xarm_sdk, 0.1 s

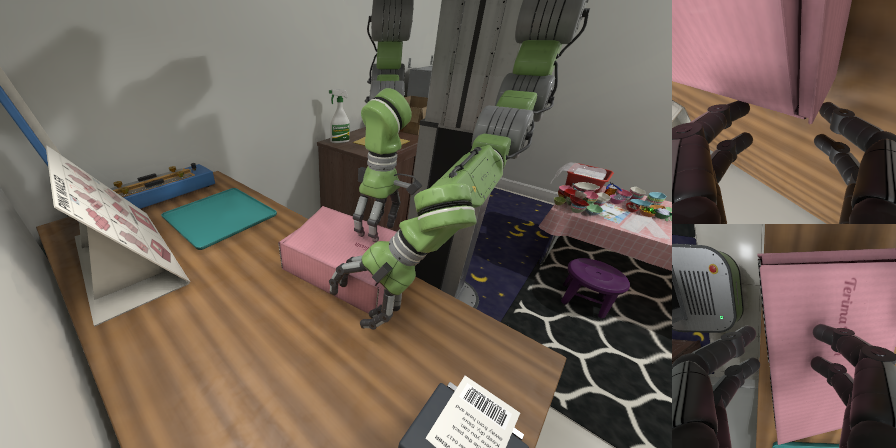R 498 37 897, 2 1 -100, 100 6 2, 54, tips 19 -34 147, 18 36 147, -18 36 147, -18 -34 147. L 675 106 843, 25 -45 -86, 1 89 -46, 66, tips 19 41 146, 18 -41 147, -18 -41 146, -18 41 146. Base. Camera 1019 344 1287, -65 -54 -54, -63 77 -1
right.set_servo_cartesian([498.1, 36.8, 897.4, 178.8, -0.2, 93.4])
right.set_gripper_position(364)
right.move_thumb(18.5, -34.2, 146.7)
right.move_index(18.4, 35.8, 146.8)
right.move_middle(-18.4, 36.0, 146.6)
right.move_ring(-18.4, -34.0, 146.8)
left.set_servo_cartesian([674.6, 105.9, 842.8, -151.9, 13.2, -173.5])
left.set_gripper_position(447)
left.move_thumb(18.5, 41.3, 146.4)
left.move_index(18.4, -41.0, 146.6)
left.move_middle(-18.4, -40.7, 146.3)
left.move_ring(-18.4, 40.8, 146.5)
base.move(0.0, 0.0, 0.0)

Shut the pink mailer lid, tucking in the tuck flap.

right.set_servo_cartesian([491.9, 35.6, 888.1, 179.9, 0.2, 93.4])
right.set_gripper_position(358)
right.move_thumb(18.5, -34.2, 146.9)
right.move_index(18.4, 35.0, 147.2)
right.move_middle(-18.4, 34.9, 146.6)
right.move_ring(-18.4, -34.4, 146.9)
left.set_servo_cartesian([674.7, 105.9, 842.5, -151.8, 13.2, -173.5])
left.set_gripper_position(449)
left.move_thumb(18.7, 40.6, 146.5)
left.move_index(18.4, -40.7, 146.7)
left.move_ring(-18.4, 40.3, 146.5)
base.move(-0.1, 0.0, 0.0)
